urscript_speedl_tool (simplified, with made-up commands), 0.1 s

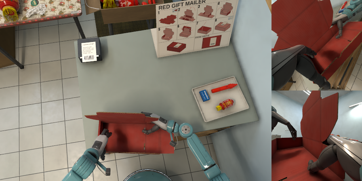R 29 1130 172, -79 58 -19, -50 -44 75, 49, tips 19 19 120, 21 83 125, 4 83 125. L -139 1079 71, 9 99 -5, -21 -3 -98, 96, tips 15 12 123, 22 -106 124, 4 -106 125. Base. Camera 1952, 0 95 30, 100 0 0

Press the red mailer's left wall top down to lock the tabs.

right: speedl(in_tool([0.000, 0.000, 0.000, 0.00, 0.00, 0.00]), a=5)
right: rq_move(91)
right: set_thumb([0.000, 0.000, 0.000])
right: set_index([0.000, 0.000, 0.000])
right: set_middle([0.000, 0.000, 0.000])
left: speedl(in_tool([-0.003, -0.002, 0.193, 0.00, 0.00, 0.00]), a=5)
left: rq_move(0)
left: set_thumb([0.000, 0.000, 0.000])
left: set_index([0.000, 0.000, 0.000])
left: set_middle([0.000, 0.000, 0.000])
set_base([0.000, 0.000, 0.00])
